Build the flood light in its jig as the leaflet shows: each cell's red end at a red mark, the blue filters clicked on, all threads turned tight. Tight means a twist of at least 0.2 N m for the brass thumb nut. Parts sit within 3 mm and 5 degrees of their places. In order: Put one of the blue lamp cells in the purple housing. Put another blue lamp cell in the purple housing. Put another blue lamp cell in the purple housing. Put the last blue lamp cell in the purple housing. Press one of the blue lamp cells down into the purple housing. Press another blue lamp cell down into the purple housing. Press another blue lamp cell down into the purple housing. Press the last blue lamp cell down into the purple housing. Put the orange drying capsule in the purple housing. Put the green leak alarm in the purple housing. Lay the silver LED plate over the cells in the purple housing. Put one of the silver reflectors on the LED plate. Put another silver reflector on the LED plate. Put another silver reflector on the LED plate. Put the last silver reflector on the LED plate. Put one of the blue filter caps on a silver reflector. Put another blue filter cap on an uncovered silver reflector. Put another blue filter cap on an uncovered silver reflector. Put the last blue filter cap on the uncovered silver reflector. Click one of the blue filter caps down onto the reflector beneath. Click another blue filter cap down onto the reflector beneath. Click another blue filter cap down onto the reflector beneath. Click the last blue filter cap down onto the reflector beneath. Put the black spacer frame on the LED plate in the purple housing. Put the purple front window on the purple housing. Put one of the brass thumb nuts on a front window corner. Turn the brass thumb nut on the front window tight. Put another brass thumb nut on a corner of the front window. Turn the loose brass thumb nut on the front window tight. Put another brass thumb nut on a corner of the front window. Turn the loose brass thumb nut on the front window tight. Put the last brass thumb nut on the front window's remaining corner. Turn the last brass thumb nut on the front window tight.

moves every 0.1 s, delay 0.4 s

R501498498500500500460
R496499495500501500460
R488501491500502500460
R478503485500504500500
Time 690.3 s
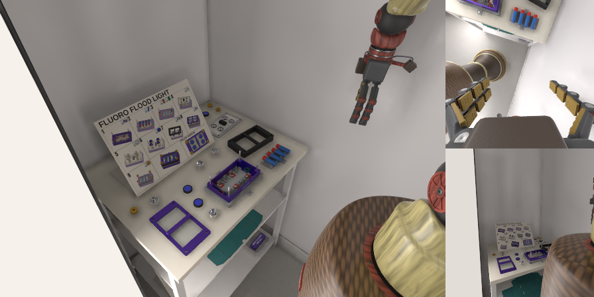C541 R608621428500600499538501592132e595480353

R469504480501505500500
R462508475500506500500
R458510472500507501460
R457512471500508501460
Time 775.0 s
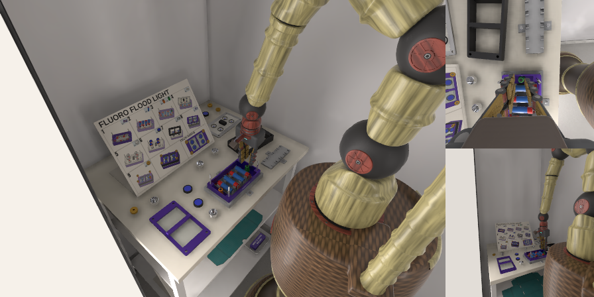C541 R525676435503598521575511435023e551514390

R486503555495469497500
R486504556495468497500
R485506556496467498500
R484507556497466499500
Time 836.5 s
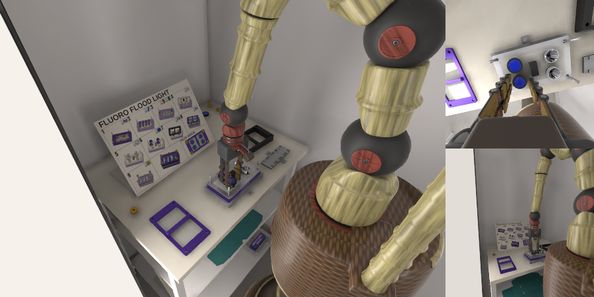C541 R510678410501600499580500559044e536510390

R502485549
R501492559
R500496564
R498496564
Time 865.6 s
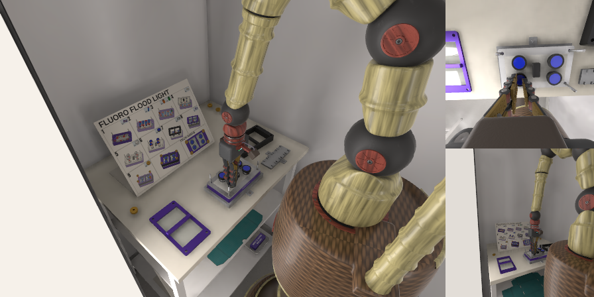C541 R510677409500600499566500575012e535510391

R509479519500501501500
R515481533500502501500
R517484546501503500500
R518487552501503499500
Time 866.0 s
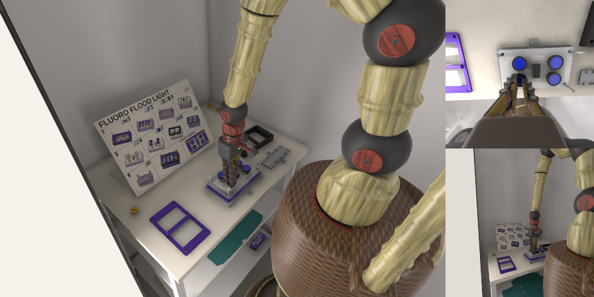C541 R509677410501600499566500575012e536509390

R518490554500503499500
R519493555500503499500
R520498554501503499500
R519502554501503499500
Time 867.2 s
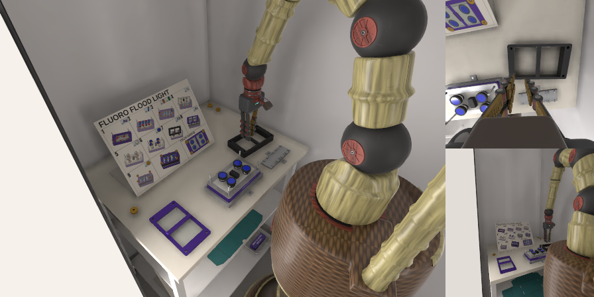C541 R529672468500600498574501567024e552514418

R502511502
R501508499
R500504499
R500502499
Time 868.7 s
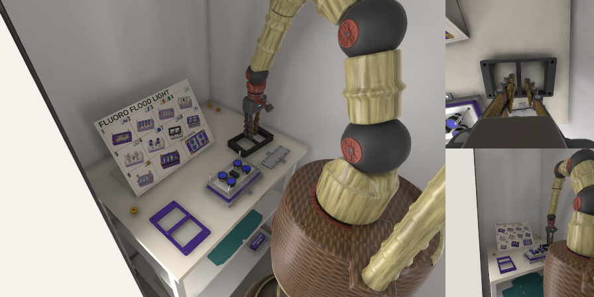C541 R533683482500600499576500566024e553525431

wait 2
R500504499
R500509499
R500511498
R500507499500500499483
R501504498
R501501499501500500500
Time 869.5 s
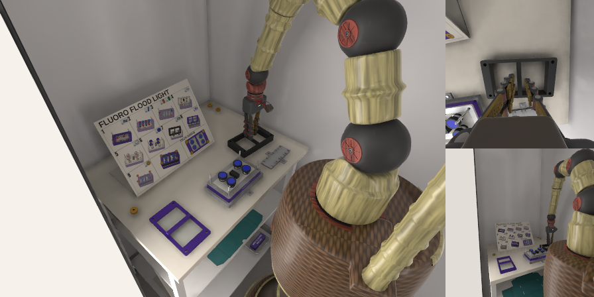C541 R533684482500600499576500566024e553526431

hold
R501498499
hold
hold
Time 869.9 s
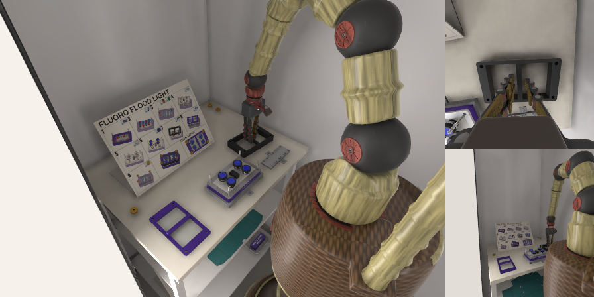C541 R533688482501600499576500565024e551529433

R500488497
R499476495
R496462489500499500500
R494453480
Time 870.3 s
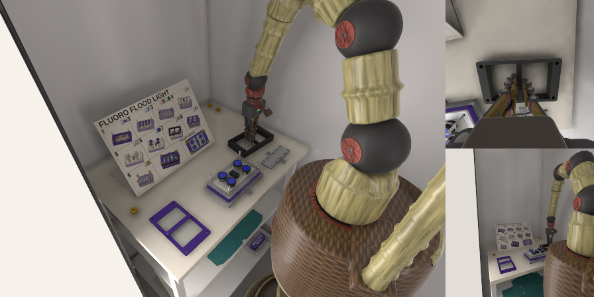C541 R533688482501600500576500565012e551529433

R491449471500498500500
R488451462499498500500
R484465451499497500500
R480480442499496500500
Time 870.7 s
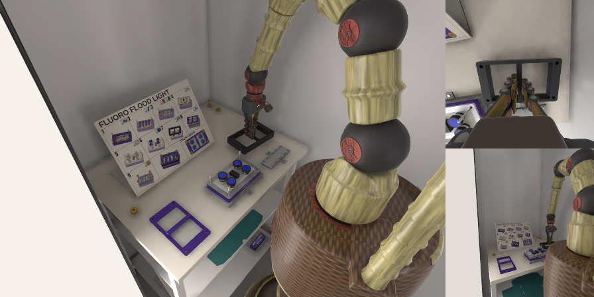C541 R532680480501600500575499566011e553522428

R479490437499496500500
R479493438499496500500
R480495440499496501500
R482497443498497501500
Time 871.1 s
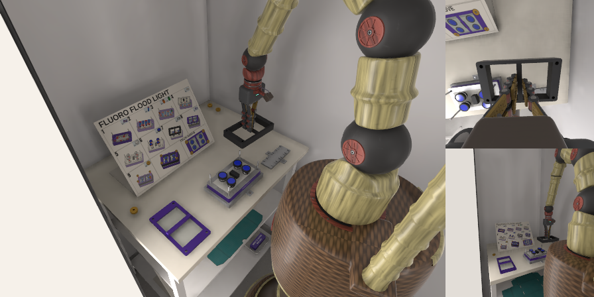C541 R527662465501600500573499568011e554507410

R485500451498497501500
R488502461
R492507474
R496511486499499500500
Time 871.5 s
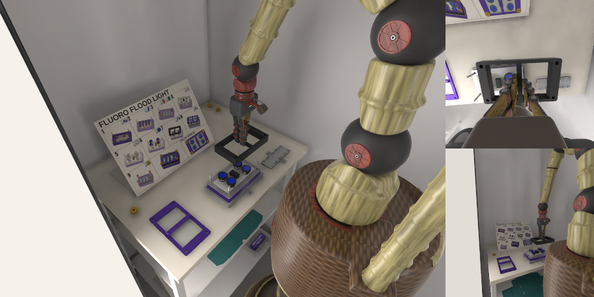C541 R518659439501600501569498572011e552501394

R499511494
R500508499
R501504500
R502501500
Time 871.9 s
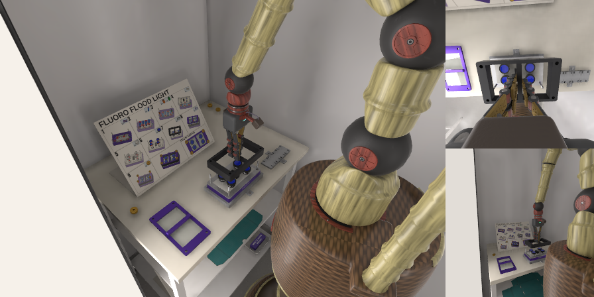C541 R513660422501600500567499574011e549500387

hold
hold
hold
hold
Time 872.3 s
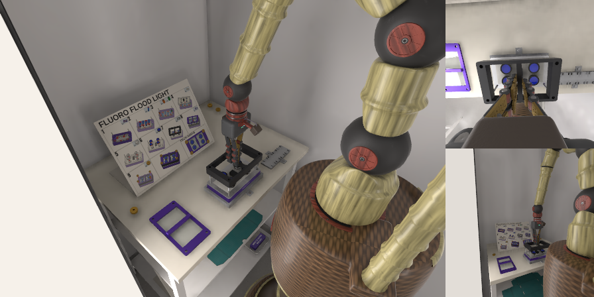C541 R512665421501600499566500575011e546503389

hold
R501499500
hold
hold
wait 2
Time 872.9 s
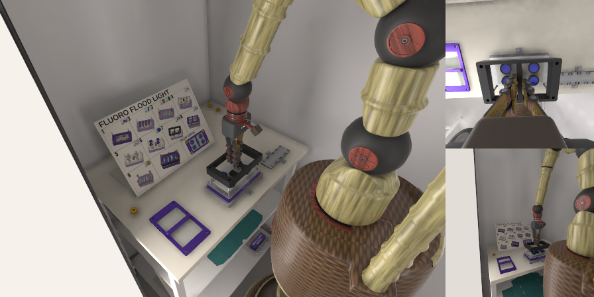C541 R513665421501600499566500575011e546503389

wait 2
R500499500
R500501500
R501502499
R501502499
R501502499
R501502500
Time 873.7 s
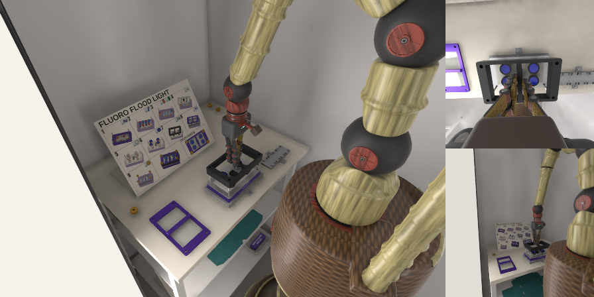C541 R513666421501600499566500575011e546503390

R501501500
hold
hold
hold
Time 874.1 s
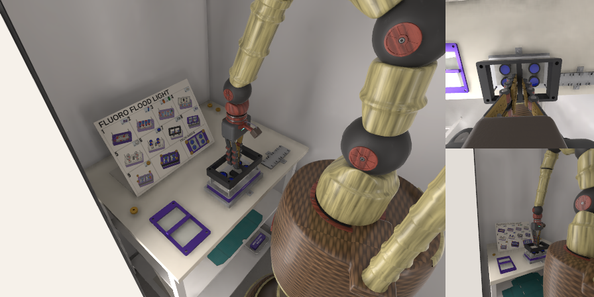C541 R513668421501600499566500575011e545504391

R501504499
R501511499
R500516499
R500516500
R501513499
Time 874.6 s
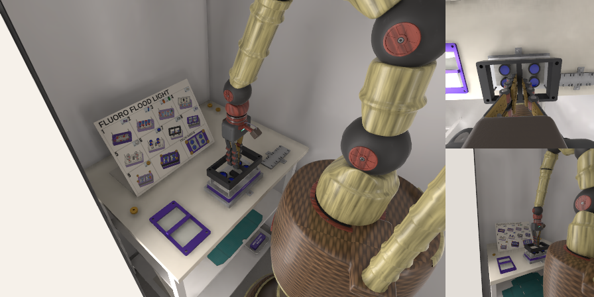C541 R513668421501600499566500575011e544504391

R502509500
R502505499
R501503499
hold
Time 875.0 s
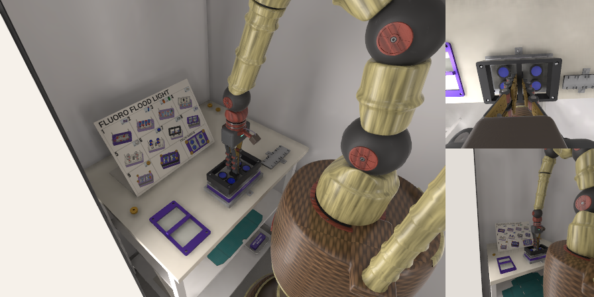C541 R512675421501600499566500575011e540509395

hold
hold
R501499499500500500510
R501498499500500500508
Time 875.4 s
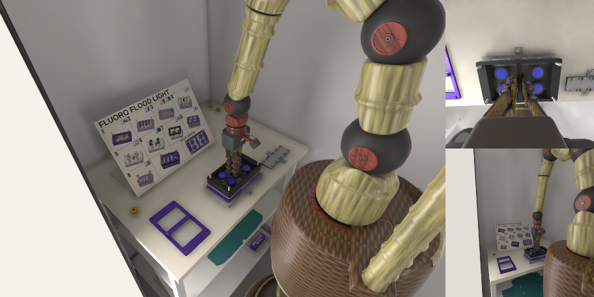C541 R513678421501600500566500575011e538511397

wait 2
R501498499
R501496499
R500488498500499501500
R496482495500495501504
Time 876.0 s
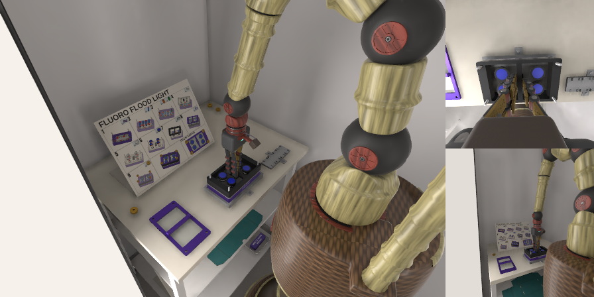C541 R512678421501600500566500575017e538511397

R485483484500485500500
R473489472500475500500
R464493464500467500500
R460495460500462500500
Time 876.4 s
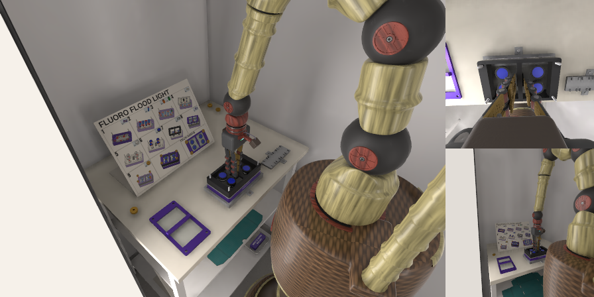C541 R512676421501600499566500575019e539510396

R460498458499461500500
R460501458499461501500
R460506459499461501500
R461509460499461501500
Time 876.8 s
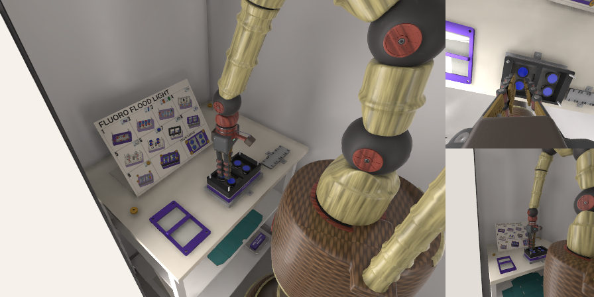C541 R502671411501600500538500592023e537507387

R463511461498463501500
R465512464498466501500
R471512470499471501500
R478512477499477501500
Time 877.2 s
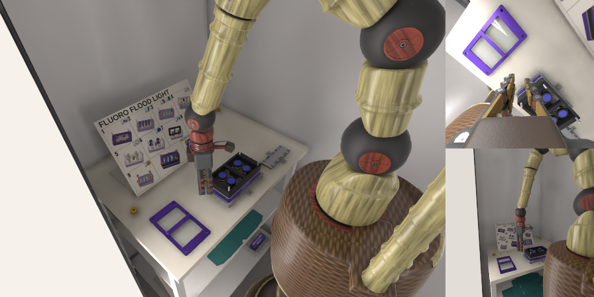C541 R485672393501600501482499598024e527509377

R487513485499485501500
R493514493499492501500
R498512498
R500508500
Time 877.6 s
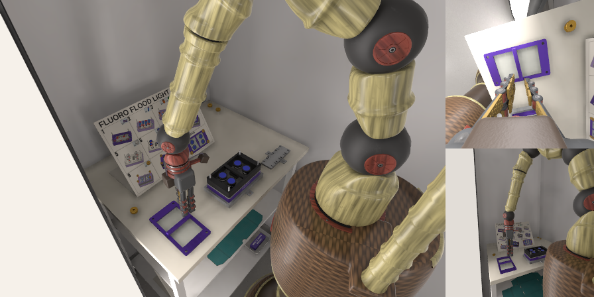C541 R470678378501600500437501578024e516515369

R501504500
R501501500
hold
R502499501
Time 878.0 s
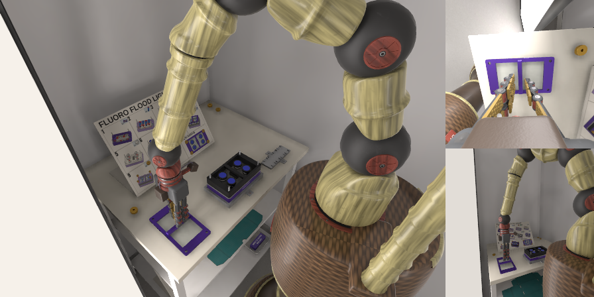C541 R466684374501600500426501567024e510520367

hold
hold
hold
hold
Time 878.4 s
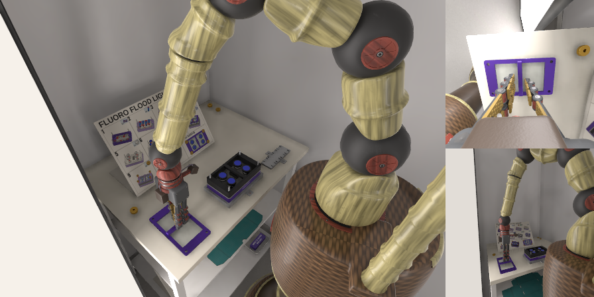C541 R466685374501600500426501568023e510521367

hold
R502498501
hold
hold
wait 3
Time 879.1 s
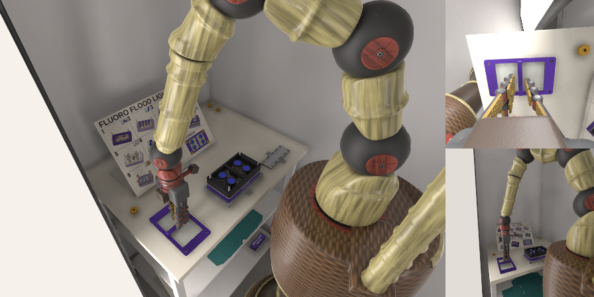C541 R466685374501600500426501568023e510521367

hold
R500502501
R500506501
R500509501
R500510500
R501507500
R502504500500500500483
R502501501
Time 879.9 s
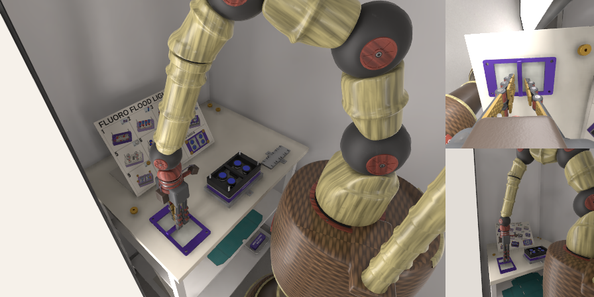C541 R466687374501600500426501568024e509523368

R502500501
hold
R501499500
hold
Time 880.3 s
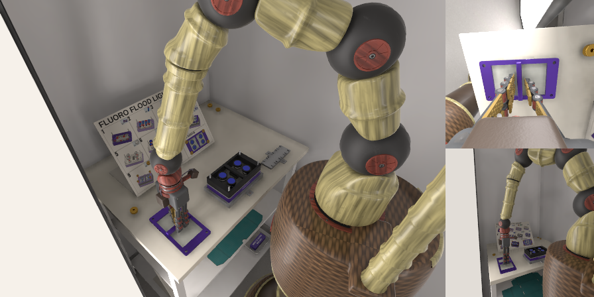C541 R466691374501600500426501568023e506525368

hold
hold
hold
hold
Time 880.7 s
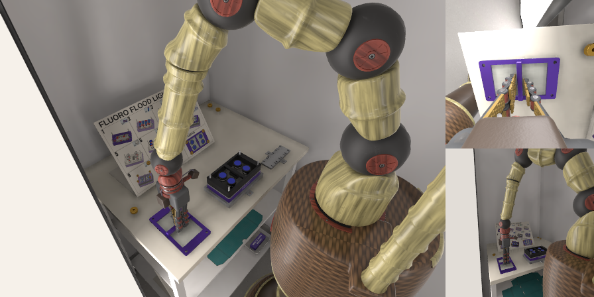C541 R466691374501600500426501568018e506526368

R502488502500501500500
R505477505500503500500
R513466513500511501500
R523461521500520500500
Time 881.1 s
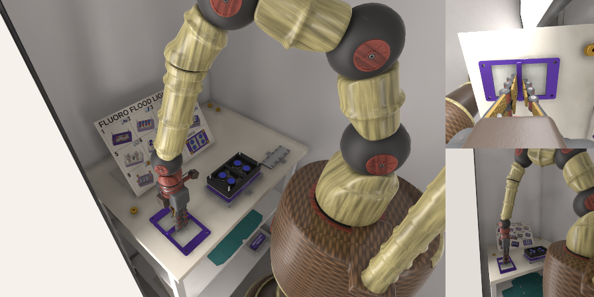C541 R466691374501600500426501568011e506526368

R529456528500526500500
R532456532500530499500
R537463537500535499500
R541473541500539499500
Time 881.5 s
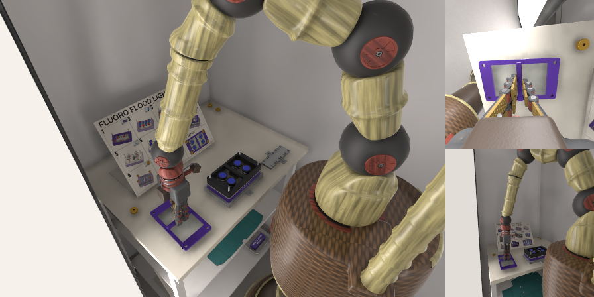C541 R468684376500600500432501573011e512519369

R544483544500541499500
R546490545501542498500
R545494544501541498500
R542496541501539499500
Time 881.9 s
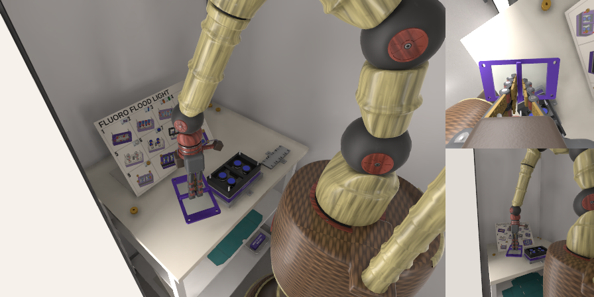C541 R481667390500600499469501595011e530506374

R537498535501534499500
R530502528501527499500
R519507518501518499500
R510511509501510499500
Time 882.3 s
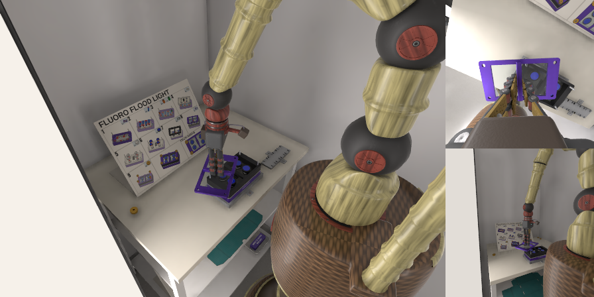C541 R499662408500600499528501596011e542502382

R504510503
R502507501
R501504500
hold
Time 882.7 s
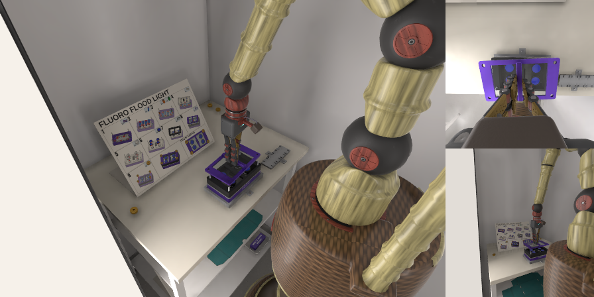C541 R512663420500600499564501577011e547502388

R501499499
hold
hold
R501498499
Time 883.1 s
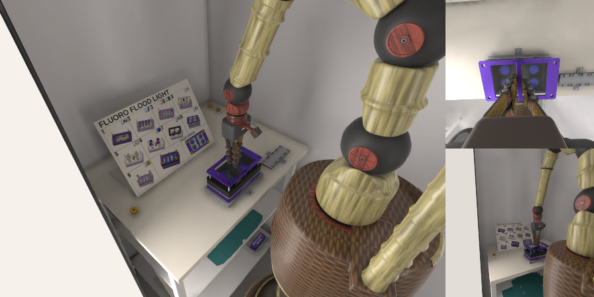C541 R512668422501600500566500575011e545504391

hold
hold
R501498499
R501498498
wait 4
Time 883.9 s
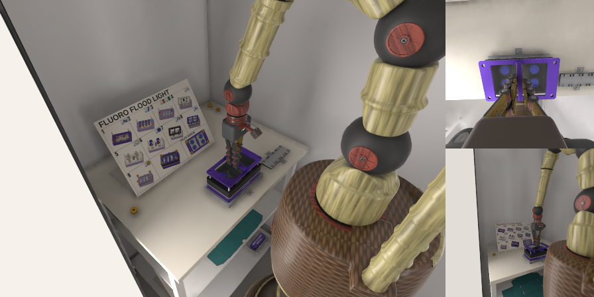C541 R513668421501600500566500575011e545505391

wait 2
R501500499
R501502499
R501503500
R500502500
R500502500
R501502499
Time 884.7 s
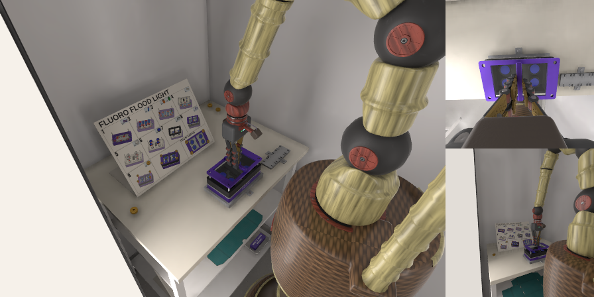C541 R513668421501600500566500575011e545505391

hold
hold
hold
R500501500
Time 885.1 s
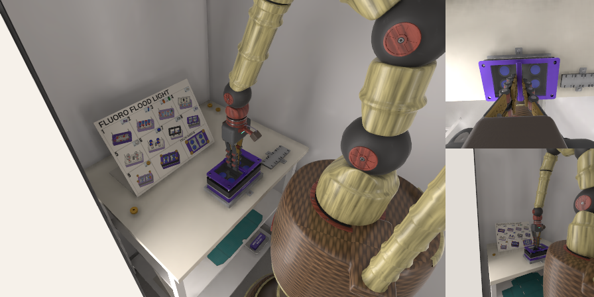C541 R512671421501600500566500575011e543506392

R500505500
R501506500
R501505499
R501502499
R501500499
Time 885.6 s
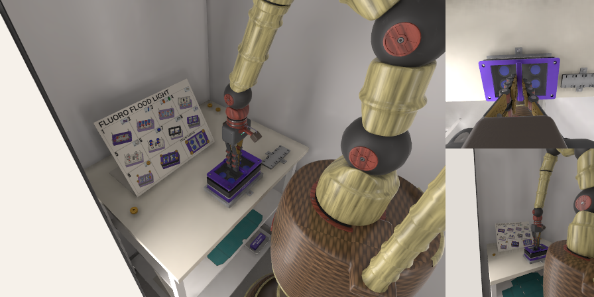C541 R513671421501600500566500575011e543507392

R501499499500501500500
hold
hold
R501499500500500500510
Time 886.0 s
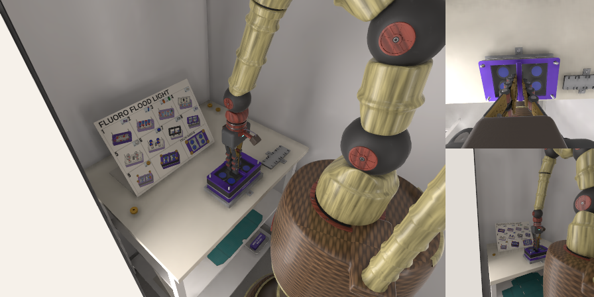C541 R512674421501600500566500575011e541509394

R501498500500500500509
hold
hold
R501497499
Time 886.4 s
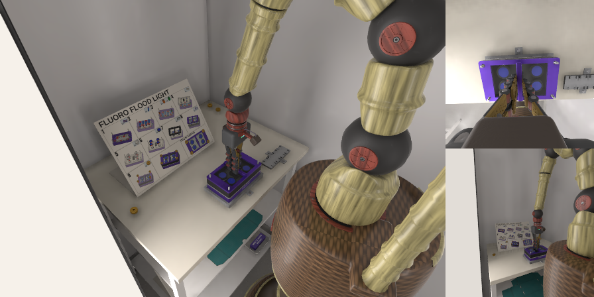C541 R512674421500600499567500575011e541509394

R501495499
R499489499500499500500
R494483497500496500515
R479484491500489500500
